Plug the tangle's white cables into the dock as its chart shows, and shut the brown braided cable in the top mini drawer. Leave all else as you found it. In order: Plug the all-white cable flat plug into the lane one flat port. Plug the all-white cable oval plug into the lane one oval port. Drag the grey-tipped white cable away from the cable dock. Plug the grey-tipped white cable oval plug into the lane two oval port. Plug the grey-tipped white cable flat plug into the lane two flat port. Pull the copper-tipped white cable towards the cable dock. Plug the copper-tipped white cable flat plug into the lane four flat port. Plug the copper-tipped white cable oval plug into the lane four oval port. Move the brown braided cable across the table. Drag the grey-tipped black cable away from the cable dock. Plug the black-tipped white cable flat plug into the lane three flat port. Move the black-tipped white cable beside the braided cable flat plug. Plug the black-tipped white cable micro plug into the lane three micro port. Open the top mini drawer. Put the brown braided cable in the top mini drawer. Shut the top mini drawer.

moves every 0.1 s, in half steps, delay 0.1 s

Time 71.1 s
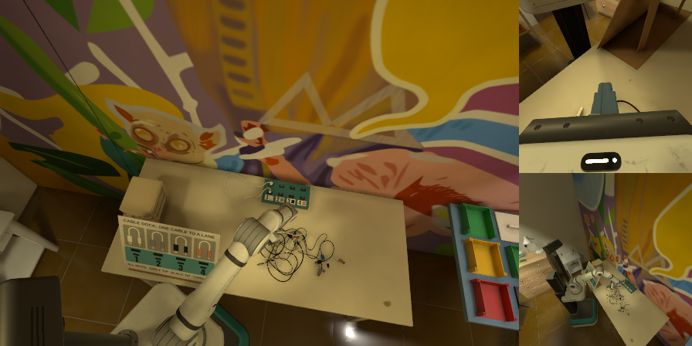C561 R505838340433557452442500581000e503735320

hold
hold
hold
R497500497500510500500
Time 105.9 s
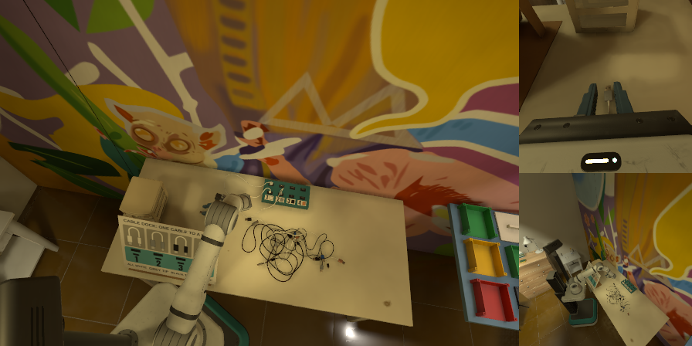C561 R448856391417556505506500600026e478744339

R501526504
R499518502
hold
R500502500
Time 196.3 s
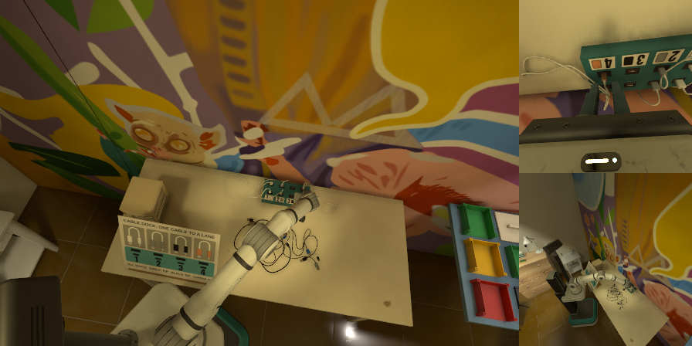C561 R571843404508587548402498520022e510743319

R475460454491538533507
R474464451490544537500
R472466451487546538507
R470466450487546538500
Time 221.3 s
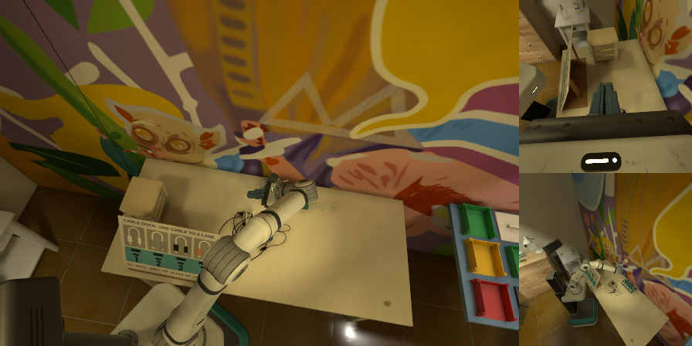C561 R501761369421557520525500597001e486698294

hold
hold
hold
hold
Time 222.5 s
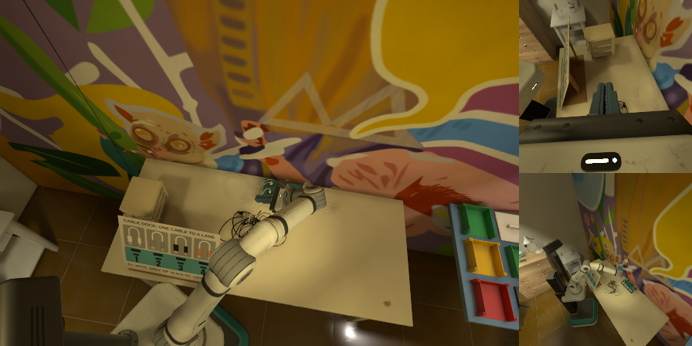C561 R511763365422557525530500595001e490699292

R570528467500514500500
R567536470500512500500
R565546471500514500500
R559554473500514500500
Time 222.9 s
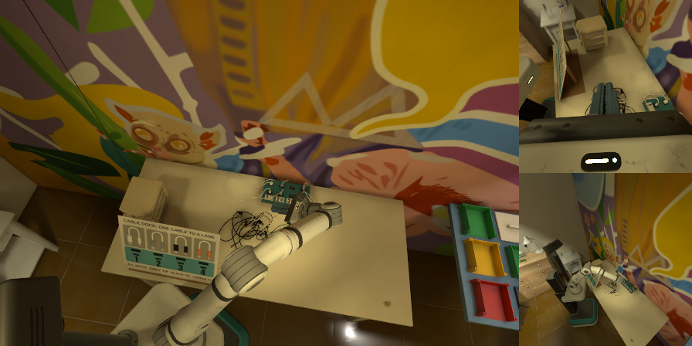C561 R526769357425557532539500592001e498702289

R555560474500514500500
R553564475498514499500
R553564475498514499500
R554564476501514498500
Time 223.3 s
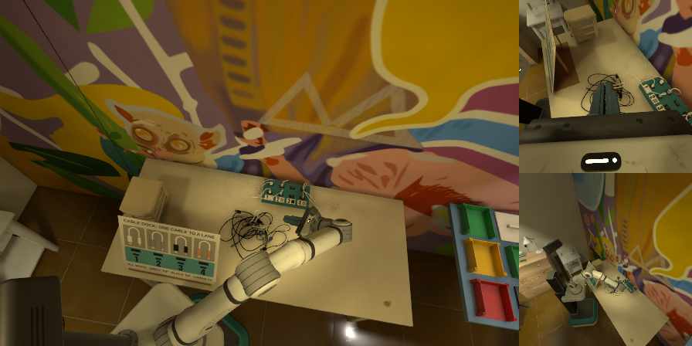C561 R538782352428557540549501587001e507708287

R553564475501512498500
R553562475500512500500
R550558477500512500500
R540550480500512500500
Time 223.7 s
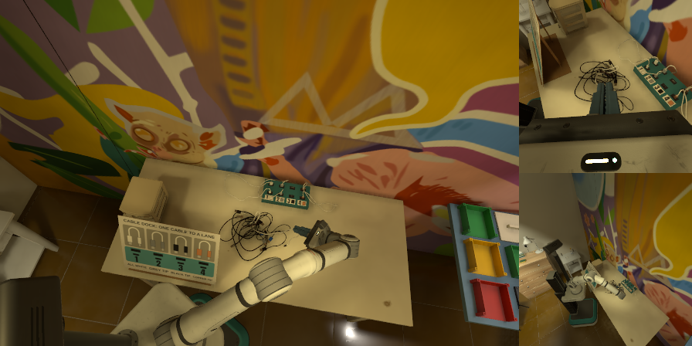C561 R550796347433557547557500582001e516716285

R530540485499510497500
R522526491499506497500
R515516492500504500500
R508508496
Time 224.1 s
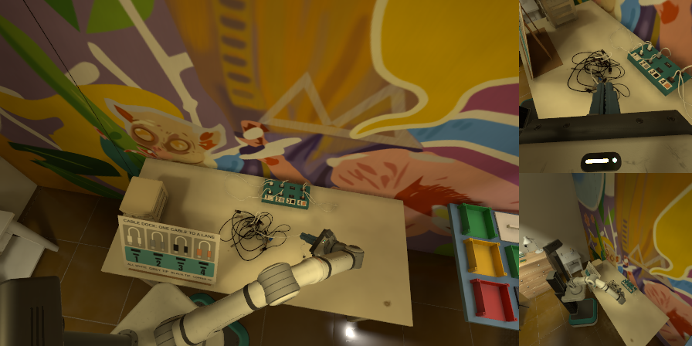C561 R558805343436557551563500578001e521722283

hold
hold
hold
hold
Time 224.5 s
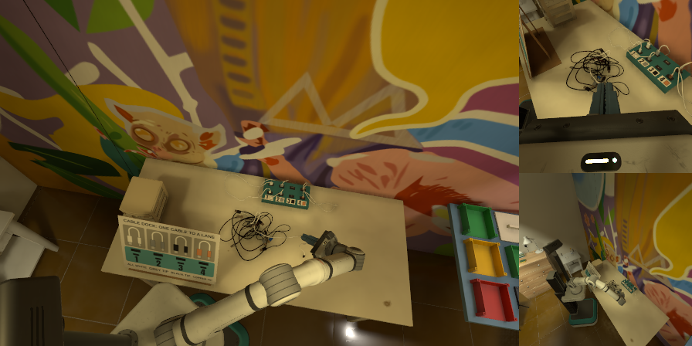C561 R559806343437557552564500577001e522723283

R496512492500502500500
R495530484500504500500
R492554472500508500500
R491572463500510500500
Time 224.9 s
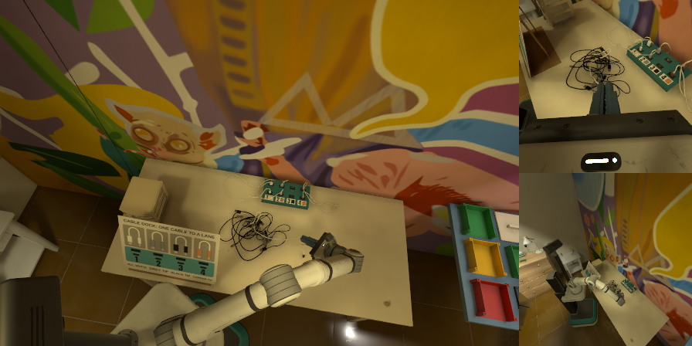C561 R558809341437557553565500576001e523723282

R487584458500512500500
R485588455500512500500
R483588456498512499500
R480588458498512499500
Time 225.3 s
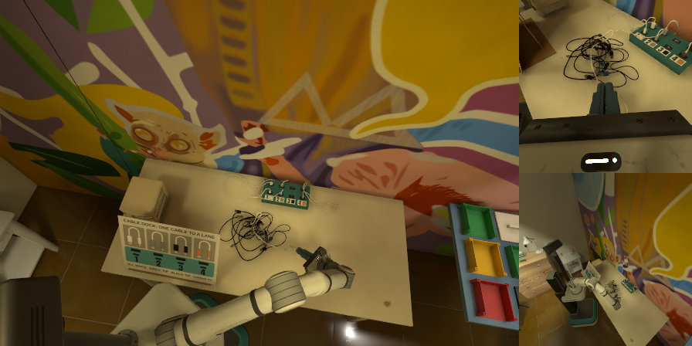C561 R556826333442557558571500570001e527727278

R476588458498512499500
R473588460500512500500
R475586460501512498500
R477580463501510498500
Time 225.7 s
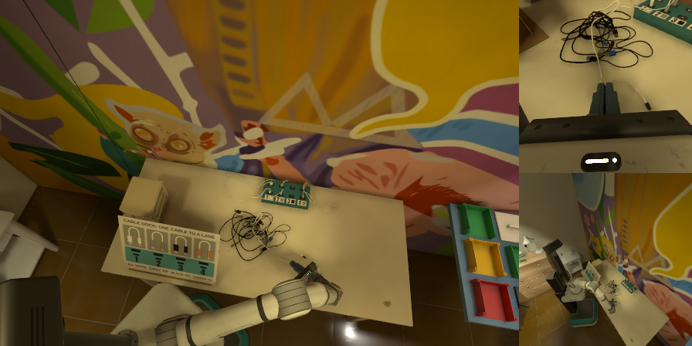C561 R551846324448557563577500564001e532734274

R482558473498508499500
R489538484498506499500
R494518492
hold
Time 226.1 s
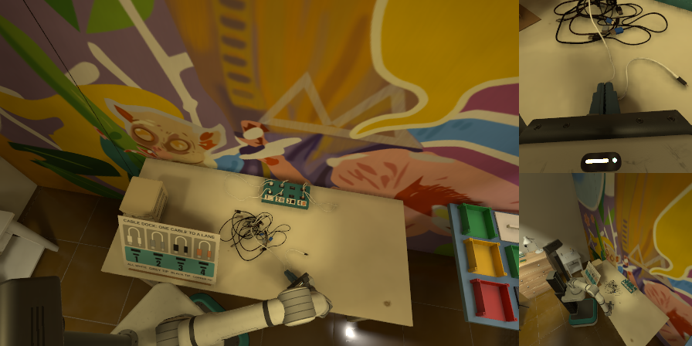C561 R547859318452557566581500558001e536741270

hold
hold
hold
R500500500
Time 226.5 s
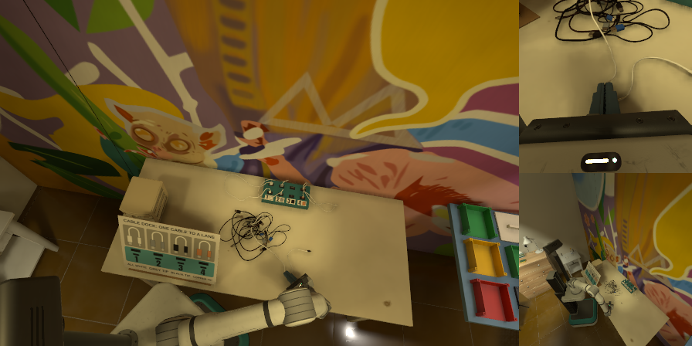C561 R547860317452558567581500558001e536742270

R500500500500500500515
hold
hold
hold
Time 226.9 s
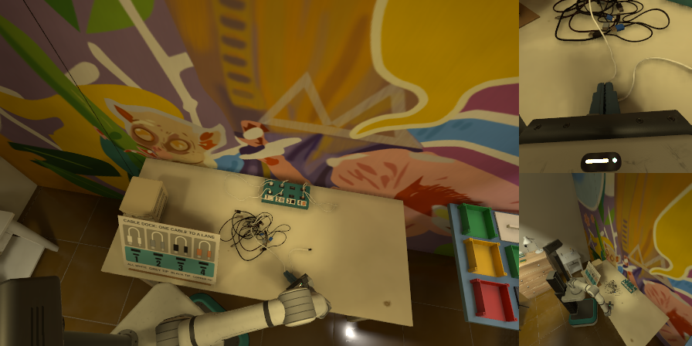C561 R547860317452558567581500558001e536742270

hold
hold
hold
hold
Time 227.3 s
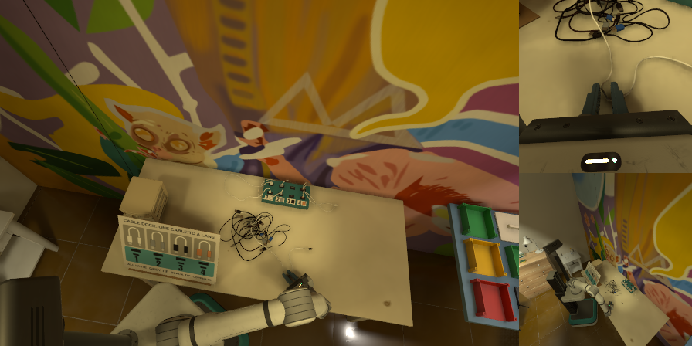C561 R547860317452558567581500558016e536742270

R501488498501494496500
R499476497501488492500
R496458499501478485500
R494444500501466479500
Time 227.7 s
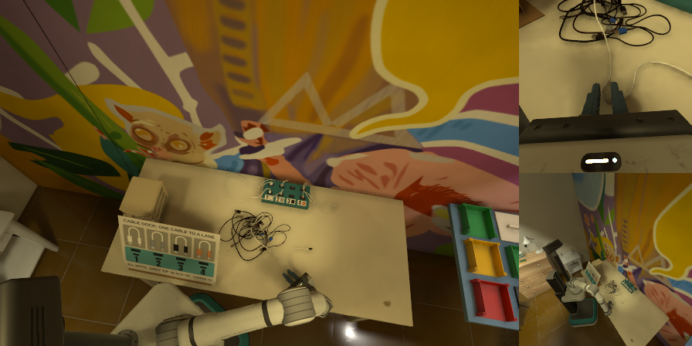C561 R547857317451559564577496563016e535739270

R487434506500454475500
R476434515501448473503
R466444527500444475500
R459456535499442477500
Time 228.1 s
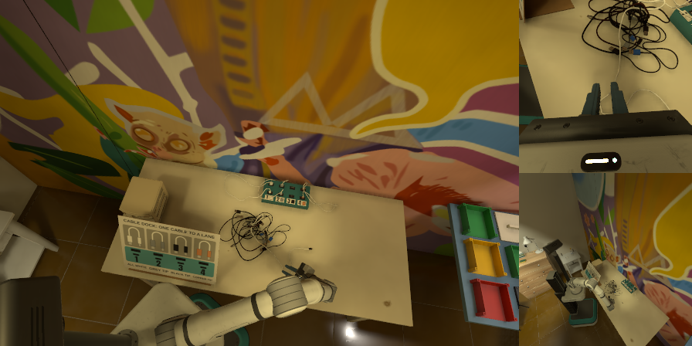C561 R543843319444569546549483585016e527726275

R455464540499440478500
R452468543500440481500
R454468544499440483500
R454470544499440483500
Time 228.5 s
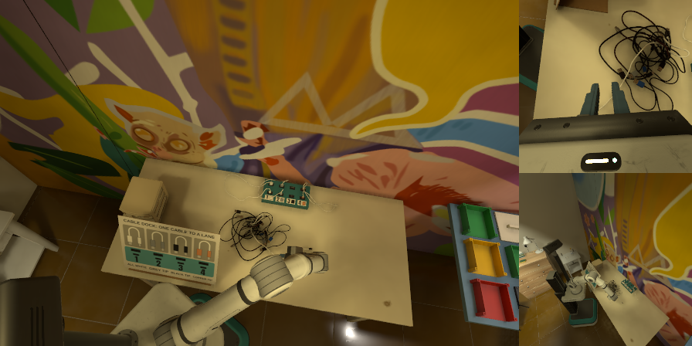C561 R533835328441579519504479598019e516718287

R456468544499442483500
R456468544499442483500
R458468545499440483500
R458470545499440483500
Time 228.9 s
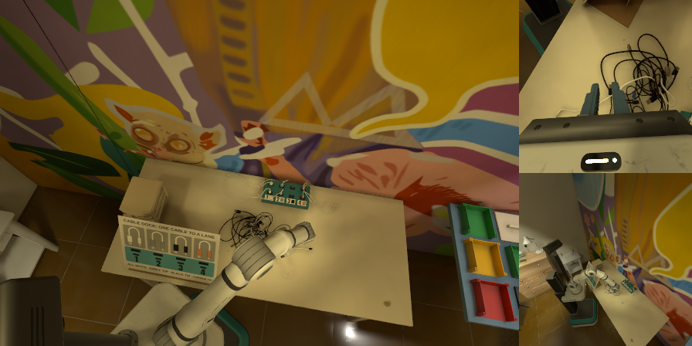C561 R523828338450586494458482589019e504712298

R459468546499440483500
R459468547499440483503
R459470547499440483500
R458476549499440485500
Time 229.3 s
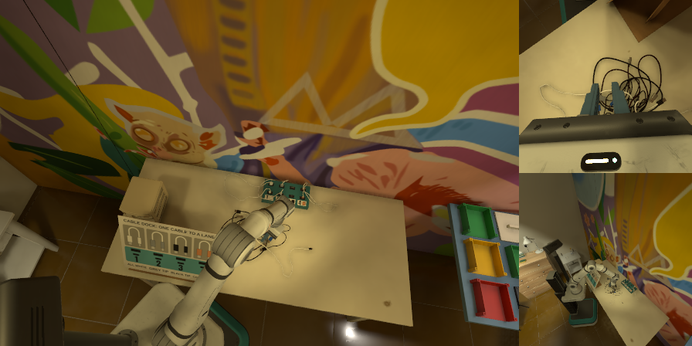C561 R514822348469592474421491561020e490708306

R458484551496440486500
R456494551494442485500
R453506552492442487500
R453514554491440489500
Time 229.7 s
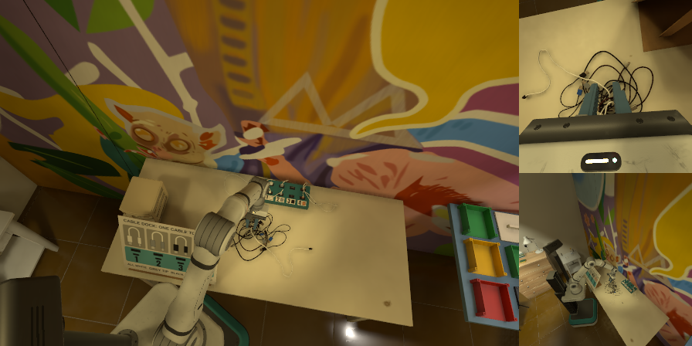C561 R504819359494593463402502520022e477706313

R452516556489440488500
R449516557490440486500
R449518559490440486500
R451518559488440485503
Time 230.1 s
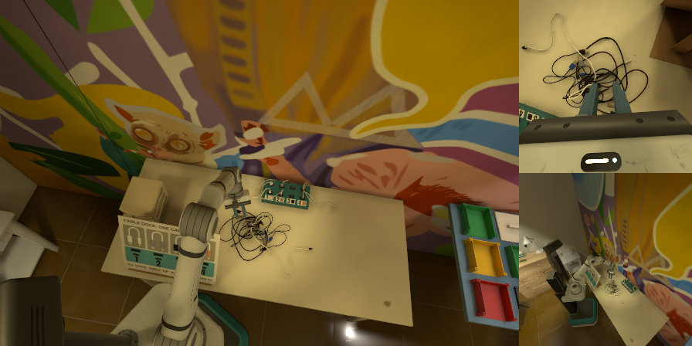C561 R493822371522589459404512474022e465711323

R452520562487442483500
R453526558487442483500
R463540553482444484500
R478554546479446482500
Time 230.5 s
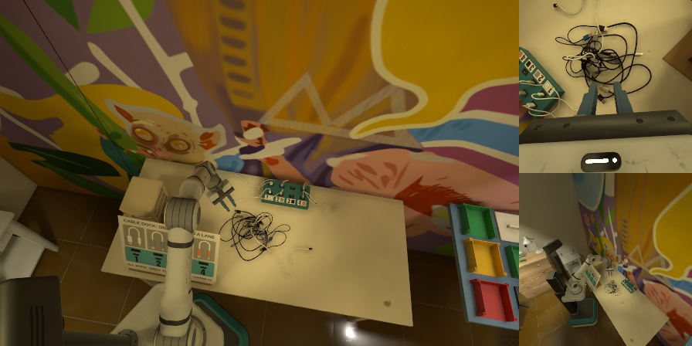C561 R483828384549580466427517434025e451719332

R494574536474448483500
R506586527472452482500
R513586519472458482500
R514574515475464485500
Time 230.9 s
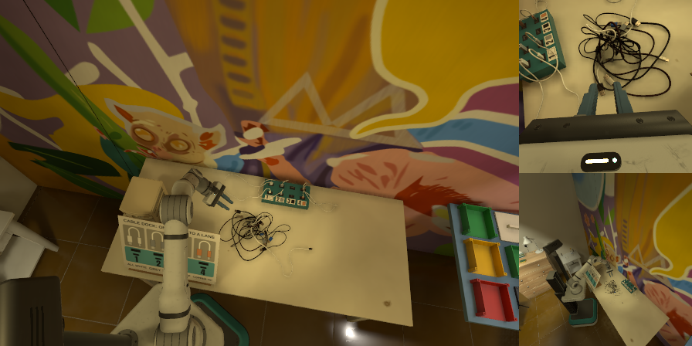C561 R482844391571566474458509410025e443735342

R511554510482474490500
R506534506489482494500
R503516503
hold
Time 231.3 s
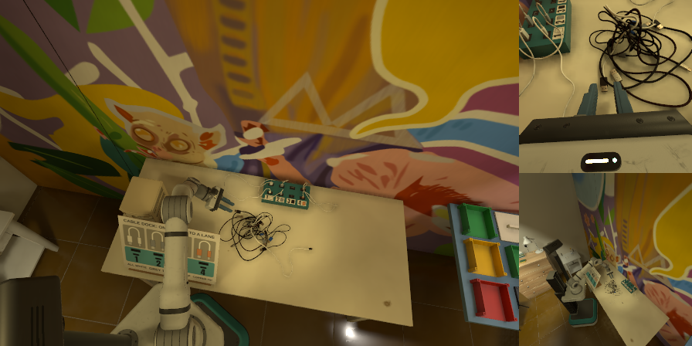C561 R484855394579558479475500403025e440748347

hold
hold
R502506501
R504514501
R508520501
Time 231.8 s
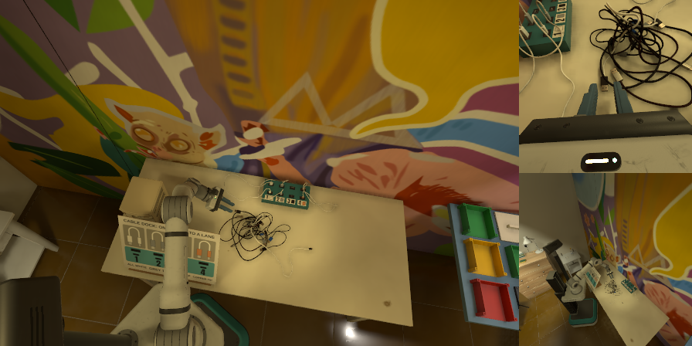C561 R484856394579558480475500403025e440749347

R513522500
R520518498
R523512495
R523506493
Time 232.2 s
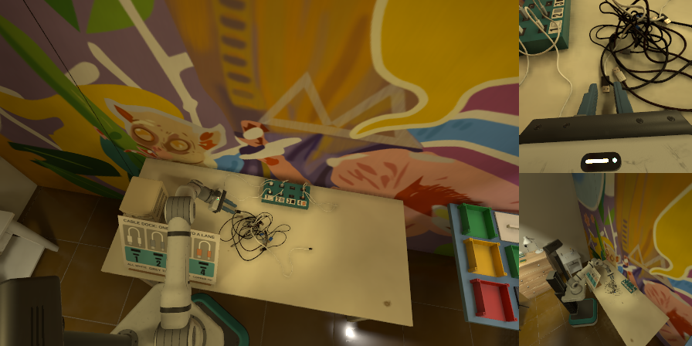C561 R488860394579558480475500403025e442752348

R523502493
R518502496
R511500497
R505500497
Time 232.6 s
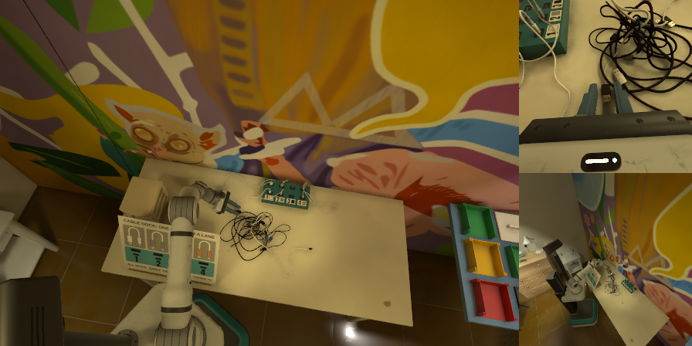C561 R492861393579558480475500403025e445752348

hold
hold
hold
R500502500
R500506500
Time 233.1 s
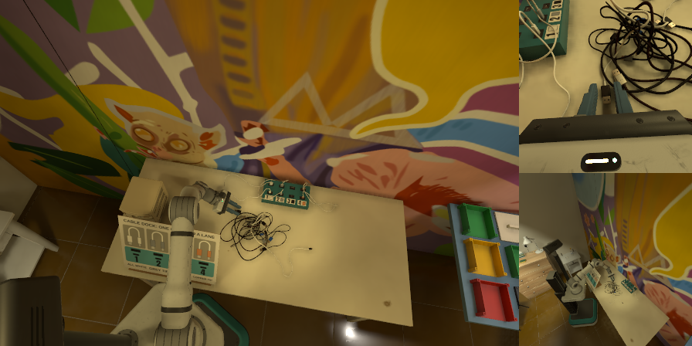C561 R492861392579558480475500403025e445752348

R500508500
R500510500
R500510500
R500500500
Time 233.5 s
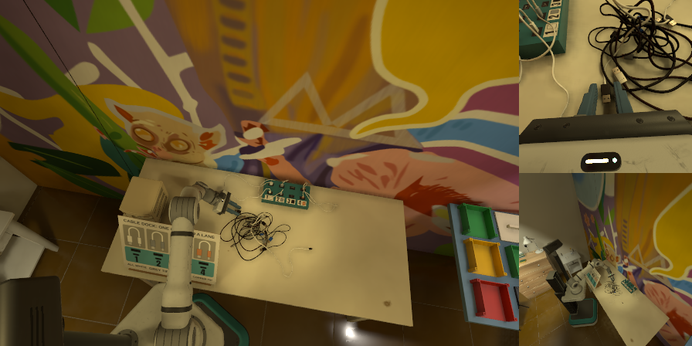C561 R492862392579557479475500403025e445753349

hold
hold
hold
hold
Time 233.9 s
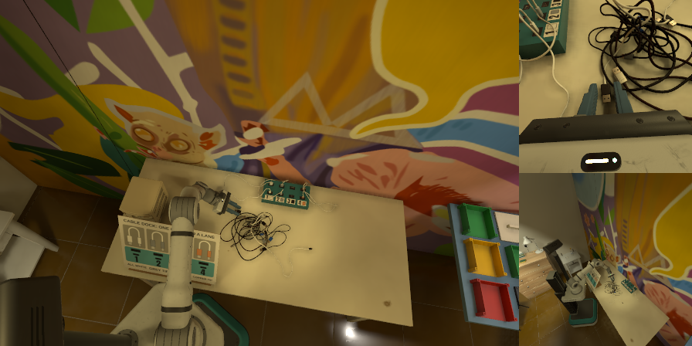C561 R492862392579558480475500403025e445753348

hold
R500500500500500500475
hold
hold
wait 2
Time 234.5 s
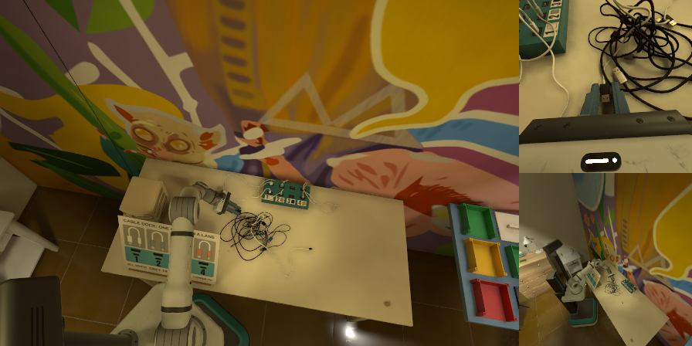C561 R492862393579558480475500403015e445753349

hold
hold
hold
R496496501
R489492501
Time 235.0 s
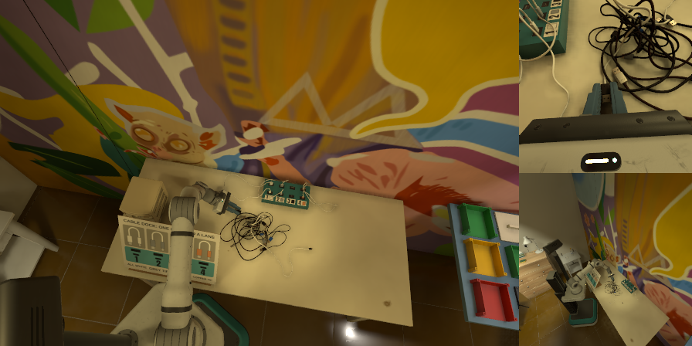C561 R492862393579558480475500403014e445753348

R482482504503500505500
R477468505504500514500
R478448503506500525500
R485430501509500537500
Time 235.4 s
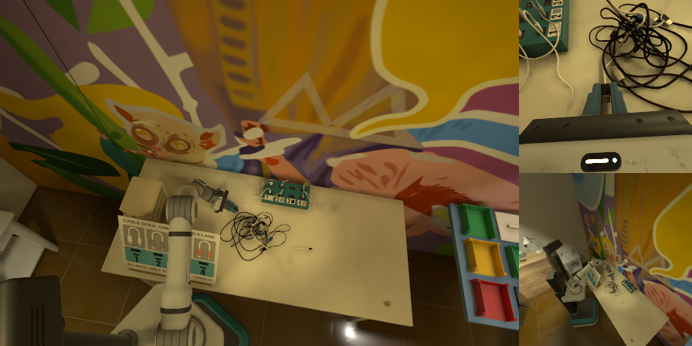C561 R488857393575563481475500403014e444748347

R497416495513500549500
R508408488515502556500
R516406484515502558500
R520410484513500555500
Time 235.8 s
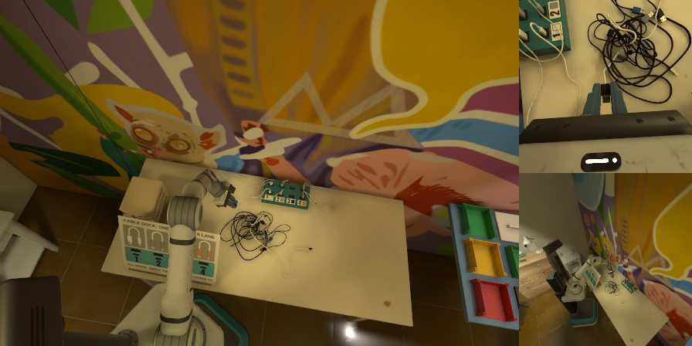C561 R488838392547587488475500403014e452724335

R523412482514500553500
R521412482514500553500
R521410482514502553500
R520406484516504552500
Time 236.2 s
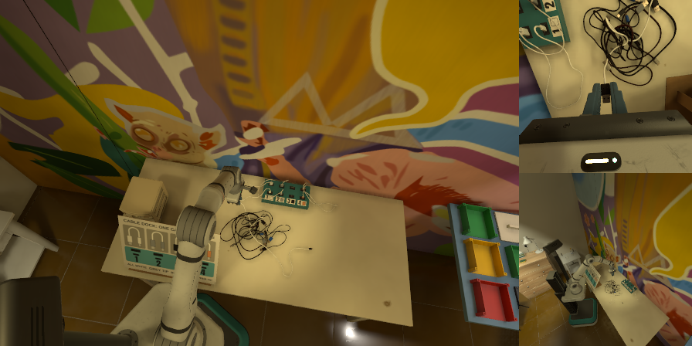C561 R493819388509600498475500403014e464707319

R518398483520508553500
R516390484523514552500
R513384485525520553500
R512382489527524551500
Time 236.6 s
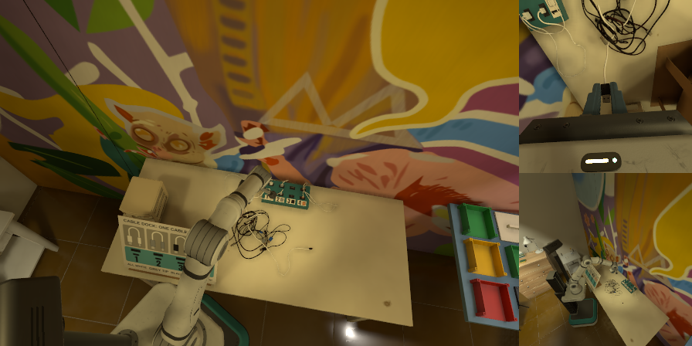C561 R497796385471595515466504406014e473698305

R512378489528526549500
R513378487528528549500
R515378488528528549500
R516378489528526549500
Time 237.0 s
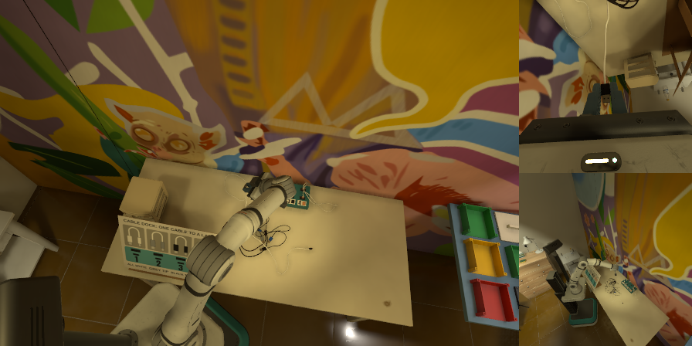C561 R500770382445573541446507416014e477693292

R516390491525522544500
R514408490521520537500
R510436495515514526500
R506460496509508518500
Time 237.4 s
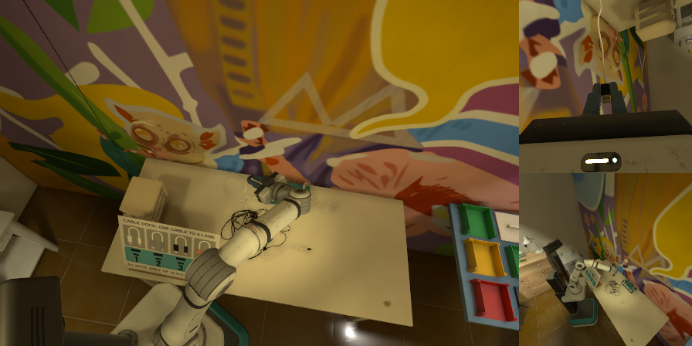C561 R503747380436546561432502427014e477689283

R503482499505504510500
R500496500501502503500
hold
hold
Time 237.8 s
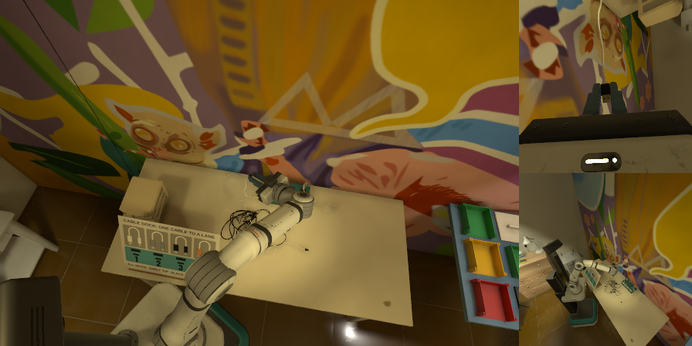C561 R504744379435541564430500429014e477689282

R500500500
hold
hold
hold
R500486500503502503500
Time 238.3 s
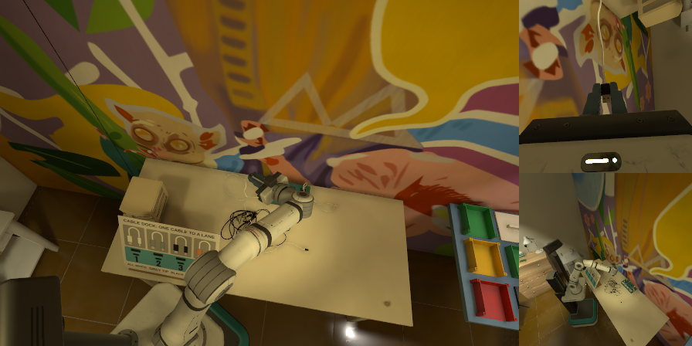C561 R504744379435541564430500429014e477689282

R500466500505502504500
R501440498510504508500
R501418498515508511500
R503394497518510515500
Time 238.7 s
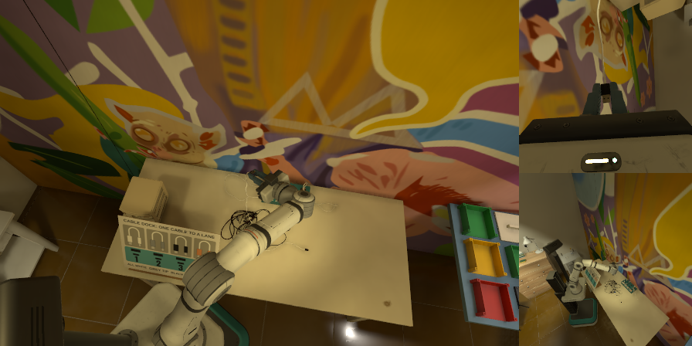C561 R504737379435536567429501430014e476688280

R503378499520512515500
R503370499522512516500
R503370499523512518500
R505370497523512518500
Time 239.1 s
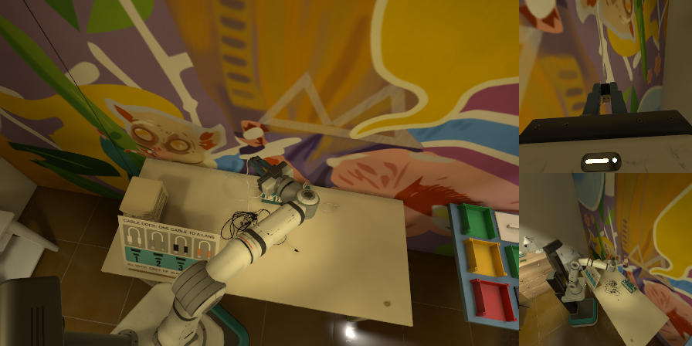C561 R504712379438519576423502436014e471684274

R505370497523512518500
R503370497523512518500
R503370497524512516500
R504372495524512516500
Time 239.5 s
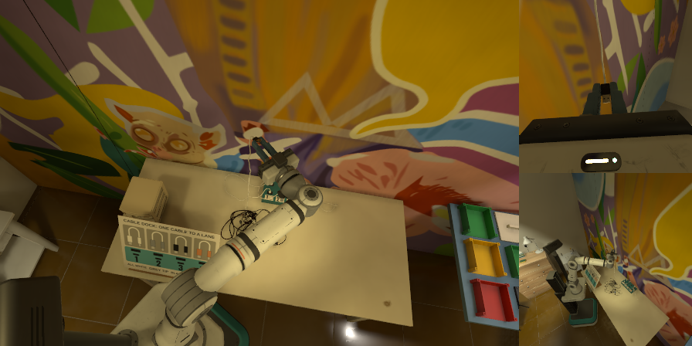C561 R505683378444498583417501444014e467682270

R504372495524512516500
R501374496525512515500
R501378496525514513500
R499378496526514511500
